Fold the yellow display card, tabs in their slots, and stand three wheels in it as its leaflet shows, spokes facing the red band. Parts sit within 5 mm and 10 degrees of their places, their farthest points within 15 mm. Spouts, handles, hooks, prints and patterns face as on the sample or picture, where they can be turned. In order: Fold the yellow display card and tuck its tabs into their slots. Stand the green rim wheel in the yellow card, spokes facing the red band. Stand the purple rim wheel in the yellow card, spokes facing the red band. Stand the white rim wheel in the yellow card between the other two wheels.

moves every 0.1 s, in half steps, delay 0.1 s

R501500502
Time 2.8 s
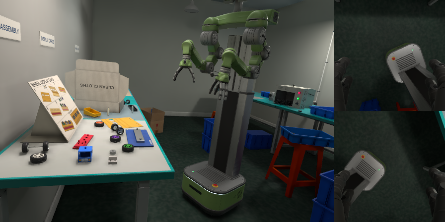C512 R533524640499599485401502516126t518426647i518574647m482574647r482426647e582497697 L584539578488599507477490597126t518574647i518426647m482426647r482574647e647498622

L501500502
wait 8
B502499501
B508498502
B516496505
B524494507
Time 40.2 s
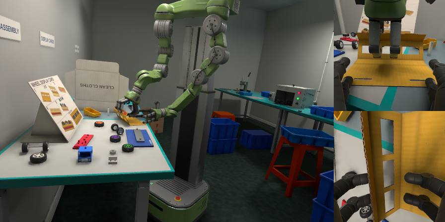C512 R442577546461588474574547549048t519466631i518530630m482530630r482466631e488511635 L463582563417508445445500583126t518574647i518426647m482426647r482574647e552513575

Rt500508499i500489497m500489497r500512497
R508498507501500497500
R523492517504500495500t500506498i500494499m500494499r500508498
R536490523504500495500t500503499i500498501m500498501r500503501
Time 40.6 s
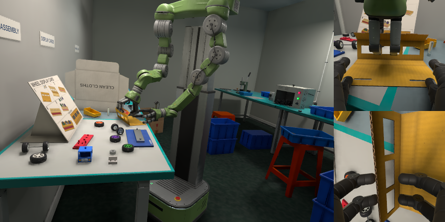C512 R443577547462589474574546549030t519474630i518520628m482520628r482475628e488511636 L463582563417508445445500583126t518574647i518426647m482426646r482574646e551513575

R540494526504500495500t500501500m500500502r500502501
R537502525503500494500t500501501i500500502
R533508523m500500501r500502501
R530512520504500495500
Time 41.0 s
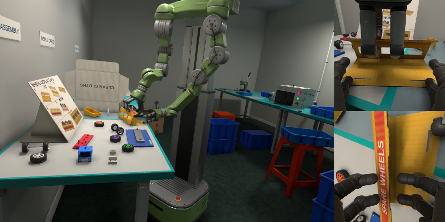C512 R451576552465591477576542550027t519476630i518519629m482519629r482477630e488510641 L463582563417508445445500583126t518574647i518426647m482426646r482574646e551514575

R523516517505500493500t500501500 Lr500501500
R519518513506500490500
R516520512508500486500
R511520508509500479500r500501500
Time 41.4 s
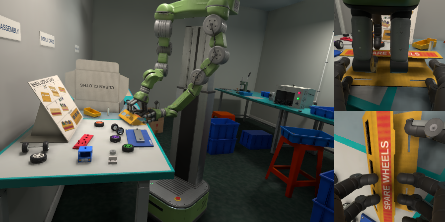C512 R457579556470593480578536551026t519477630i518519630m482519630r482477630e488510643 L463582563417508445445500583126t518574647i518426647m482426646r482574647e551513575

R506520503504498470500e505496481
R498518497499498462500e504498475
R489518492497496458500t500499501i500505501m500505501r500498500e501502465
R482516489495496462500t500491502i500511501m500510501r500492501e493506463
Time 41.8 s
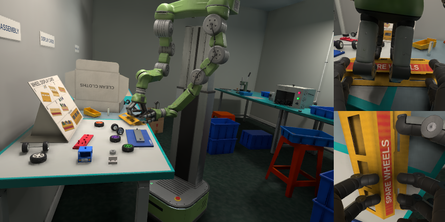C512 R458583556494598482583515553025t519478629i518519630m482519630r482478630e489509639 L463582563417508445445500583126t518574647i518426647m482426646r482574647e551513575

R486512492493498476500t500488503i500511501m500511501r500492501e492508474
R494508497497498490500t500488503r500494500
Rt500493501i500503500
Rt500501499m500501500r500498500 Lm500501501
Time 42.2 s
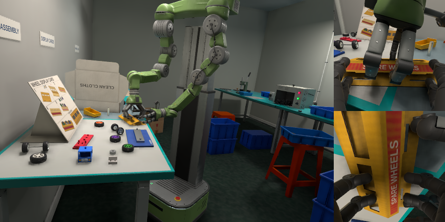C512 R457585555509597479584504555048t519466632i518530631m482530631r482471630e488510634 L463582563417508445445500583126t518574647i518426647m482426646r482574647e551513575

R500500500t500504499r500498501 L500500500500500500500
Rr500498501
hold
hold
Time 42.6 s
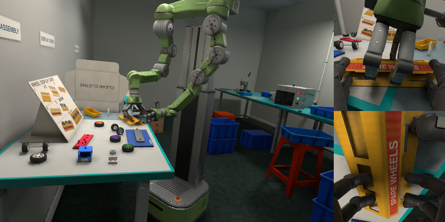C512 R457585555509597479584504555045t519469631i518530631m482530631r482470630e488510634 L463582563417508445445500583126t518574647i518426647m482426647r482574647e552513575

hold
R500508500496500500500e505518509 L502504499e498498501
R502510499491502500500e504516507 L504506500e502500499
R506506503491504505500 L504508500501500497500r500501499
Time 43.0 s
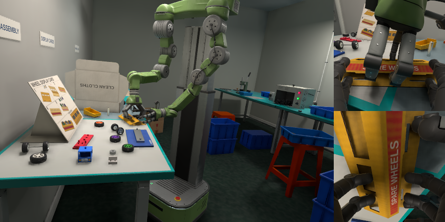C512 R457586555509597476584506554045t519469631i518530631m482530631r482470630e488512635 L463582563417508445445500583126t518574647i518426647m482426647r482574647e551513575

R513502507492504509500 L502510499
R517500509495502507500r500500501
R515498510497502504500 Lm500502500
R508498507t500503499
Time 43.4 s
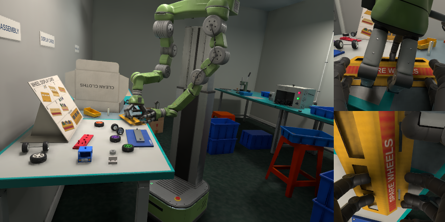C512 R459586556503596471584513552048t519466632i518530631m482530631r482468631e491512640 L463582563417508445445500583126t518574647i518426647m482425647r482573646e552513575

R506502503500500500500t500505498r500502500
Rt500506498
R504500503t500507497
Rr500502500 Lm500503501r500502500
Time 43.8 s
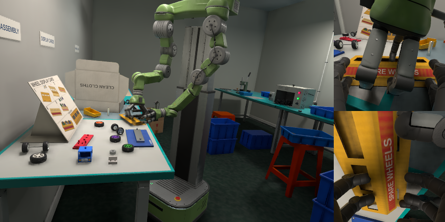C512 R459586556503596471585513552048t519466632i518530631m482530631r482468631e492512642 L463582563417508445445500583126t518574647i518426647m482425646r482574646e552513575

Rt500507497e503516505 Le498500501
R504502503t500507497
Rt500507497
Rt500507498r500501500 Lm500503502
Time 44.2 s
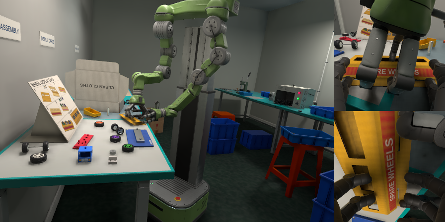C512 R459586556503596471584514552047t519468631i518530631m482530631r482470631e492514642 L463582563417509445445500583126t518574647i518426647m482426646r482574647e552513575

Rt499507498 L503510498r500502499
Rt499507498
Rr500499500
hold
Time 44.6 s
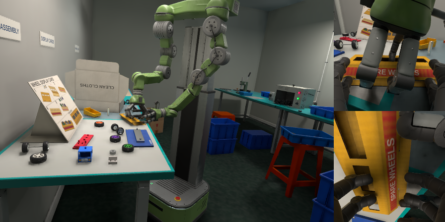C512 R459585556503596471584514552044t518470630i518530631m482530631r482471630e492514642 L463582563417508445445500583126t518574647i518426647m482426647r482574647e552513575

Rr500498501
Lm500503501
R506502503500502500500r500497501
R510500506499502503500t501505498
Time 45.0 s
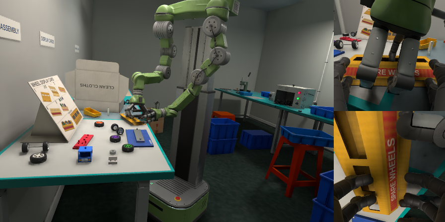C512 R459585556503596471584514552044t518470630i518530631m482530631r482471630e492514642 L463582563417508445445500583126t518574647i518426647m482426647r482574647e551513575

R512500509497502504500r500497502
R512500509
R515498510
R515498510500500500500 Lr500502499
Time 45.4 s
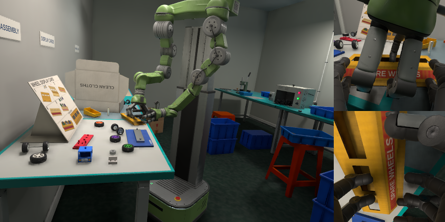C512 R461585557500595469585516551045t519470631i518530631m482530631r482469631e493513645 L463582563417508445445500583126t518574647i518426647m482426647r482574647e552513575

R516498512
R516496512503500498500
R514498508
hold
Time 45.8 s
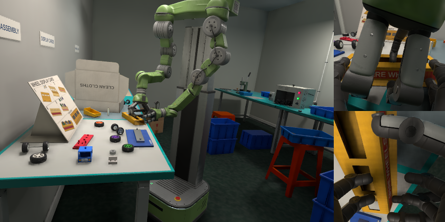C512 R463583559500595469584516551045t519470631i518530631m482530631r482469631e493513647 L463582563417508445445500583126t518574647i518426647m482426647r482574647e552513575

R505502504
Lm500504500
hold
R504504503501500497500t500505498r500501500 L503508496
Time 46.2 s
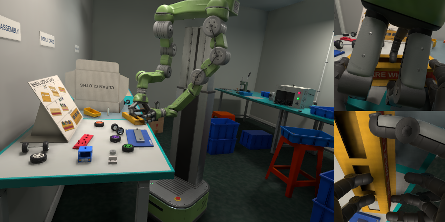C512 R463583559501595470584516551045t519470631i518530631m482530631r482469631e493512647 L463582563417508445445500583126t518574647i518426647m482426646r482574646e552513575

R502506503503500496500r500501500 L503506498
R502506503 L501500497m500503502
R504508503 L497496495
R505508504t500505499 L495492496500500500500
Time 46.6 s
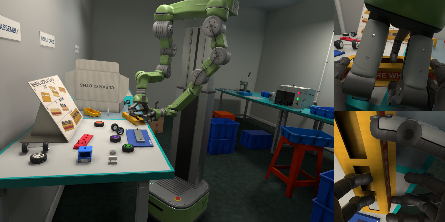C512 R463584559502595470584514552045t519470630i518530631m482530631r482469631e493513647 L463582562417509445445500583126t518574647i518426647m482427646r482576646e552513575

R505508504 L493490495m500501501
L491492496r500499501
Rr500501500 L491496496r500498501
R506508506 L491496496m500501501r500497501
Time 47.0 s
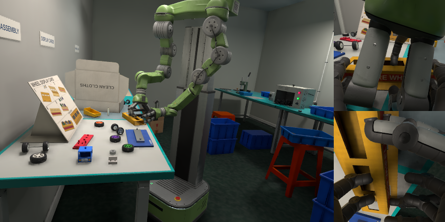C512 R463584558502595470584515552045t519469631i518530631m482530631r482469631e493513646 L462581562417510445445501583126t518574647i518426647m482427647r482577646e553512574

R506510506 L491496496m500501501r500497501
L493496499r500496501
L499496503m500501500r500496502
R506510506503502496500 L505496504r500496502
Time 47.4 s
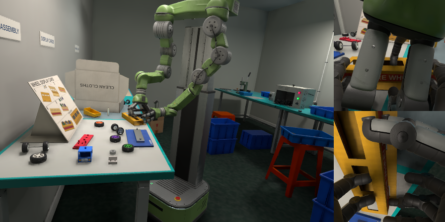C512 R463584558501595470584515552046t519468631i518530631m482530631r482469630e493513646 L462581562417510445445501584126t518574647i518426647m482426647r482576646e553512574

R505510504 L508498507
R502510503r500500501 L507500505r500497501
L505502502m500499500r500499500
Rt500505500r500499502 Lr500501499
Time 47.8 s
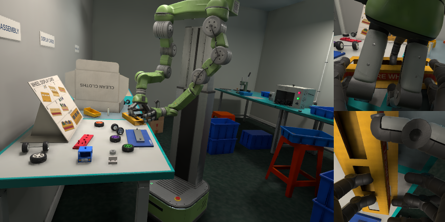C512 R463584558501595470584515552044t519470630i518530631m482530631r482471630e493513646 L463581563417509445445500583126t518574647i518426647m482427647r482572647e553512574

Lr500502499
R505510504503500496500r500498502
R502506503t499504500
R497500499502500499500t499503500r500497502
R496498497500502500500
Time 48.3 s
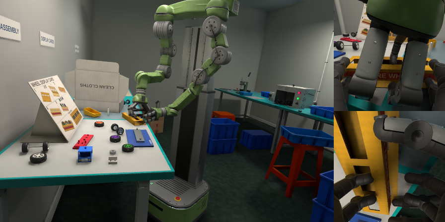C512 R463584558501595470584515552044t518471631i518530631m482530631r482471631e493513646 L463581563417509445445500583126t518574647i518426647m482426647r482573646e553513574

Rr500497501
Rt500501499
Rt500500499
Rt500499500r500500499
Rt501499500
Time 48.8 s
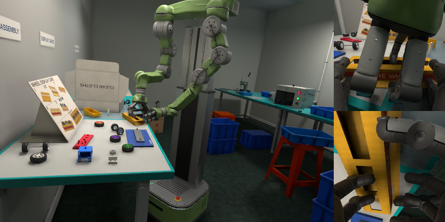C512 R462584558501595470585515551042t518472631i518530631m482530631r482468631e493513646 L463581563417509445445500583126t518574647i518426647m482426647r482573646e553513574

Rt501498500r500501499
hold
R501500502t501498500
hold
hold
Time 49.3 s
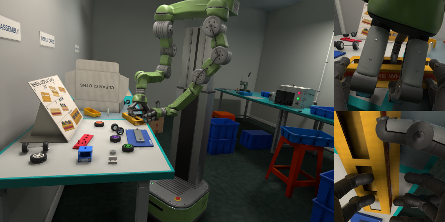C512 R462584558501595470585515551044t519470631i518530631m482530631r482469631e493513646 L464581563417509445445500583126t518574647i518426647m482426647r482573646e553513574

R500498500t500499501e499486498 Le490490506
R499486498498500501500 L504500503
R495470496498500505500t499499500 L505500504e503498501
R489450492504502516500t499500499 Le507504496
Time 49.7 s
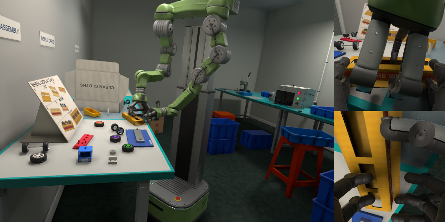C512 R462582558500595469585516551045t519469632i518530631m482530631r482469631e493511646 L464581563417509445445500583126t518574647i518426647m482426647r482573646e552511575

R483432487509504525500
R478428485516504528500
R475436484517502527500
R484460488512500516500
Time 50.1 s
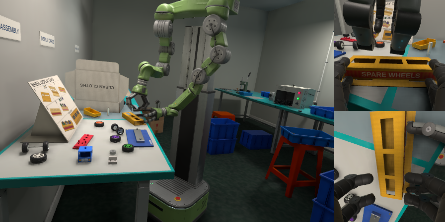C512 R457568555483596477582527551045t518469631i518530631m482530631r482469631e490508644 L464581563417509445445500583126t518574647i518426647m482426647r482573646e553512575

R495486496504500507500
L501498502
hold
hold
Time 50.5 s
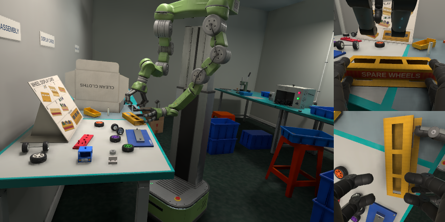C512 R455564555478595481580529552045t518469631i518530631m482530631r482469631e489508641 L464581563417509445445500583126t518574647i518426647m482426647r482573646e553512575

hold
Rt500499502i500502502m500502502r500499502
Rt500490510i500511510m500511510r500490510
Rt500474516i500527516m500527516r500474516
Rt500465513i500532513m500532513r500468513
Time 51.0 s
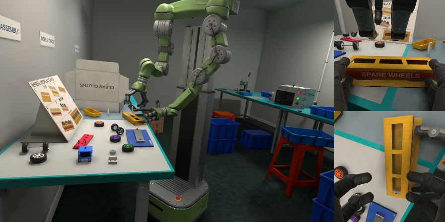C512 R455564555478596481580529552060t518462638i518538638m482538638r482462638e489508641 L464581563417509445445500583126t518574647i518426647m482426647r482573646e553512575

Rt500472505i500526506m500526506r500474506
Rt500484500i500517500m500517500r500482500
Rt500493499i500509499r500491499
hold
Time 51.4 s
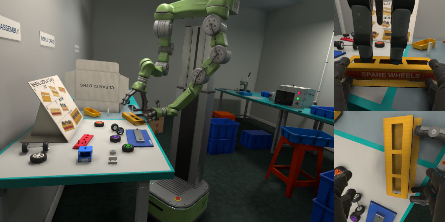C512 R455564555478596480580529552126t518428647i518572647m482572647r482428647e489508641 L464581563417509445445500583126t518574647i518426647m482426647r482573646e553512575

hold
R497492495t501508500i500494500m500494500r500506500 L509492500t500494500i500506500m500505500r500494500
R491484489t501513500i500488500m500488500r500512500 L518482499t500489500i500511500m500511500r500488500
R485474481i500488500m500488500r500512500 L533470493t500489500i500511500m500510499r500488500
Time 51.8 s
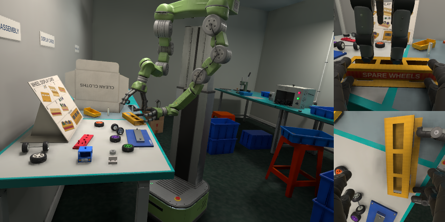C512 R455563554478596480580529552122t518432647i518570647m482569647r482430647e489508641 L465580563417509445445500583124t518570647i518430647m482430647r482569647e554512574

R482468476t500507500i500489500m500489500r500511500 L544460484t500491500i500511500m500509499r500489500
R485472477t500505500i500489500m500489500r500511500 L557452466t500494500i500511500m500510500r500489500
R490482483t500505500i500489500m500489500r500511500 L564448450t500495500i500511500m500511500r500488500
R496490493t500505500i500489500m500489500r500511500 L567446432t500495500i500511500m500511500r500489500
